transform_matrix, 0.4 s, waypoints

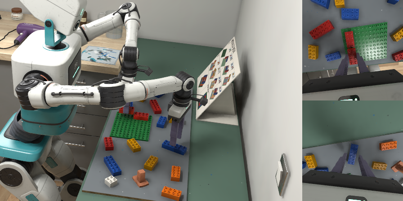R 576 -115 61, 0 0 -100, -33 -94 0, 48. L 355 75 58, 0 0 -100, 0 -100 0, 30. Base. Camera 517 -1508 1024, -3 87 -50, 99 9 9
right matrix: 0.945 -0.327 -0.001 0.576 -0.327 -0.945 0.003 -0.115 -0.002 -0.002 -1.000 0.061; gripper: 0.048
left matrix: 1.000 -0.002 0.004 0.355 -0.002 -1.000 -0.001 0.075 0.004 0.001 -1.000 0.058; gripper: 0.030
base: 0.000 0.000 0.000

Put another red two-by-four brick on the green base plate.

right matrix: 0.945 -0.328 -0.002 0.576 -0.328 -0.945 0.003 -0.115 -0.002 -0.002 -1.000 0.061
left matrix: 1.000 -0.002 0.005 0.356 -0.002 -1.000 0.007 0.075 0.005 -0.007 -1.000 0.040; gripper: 0.020
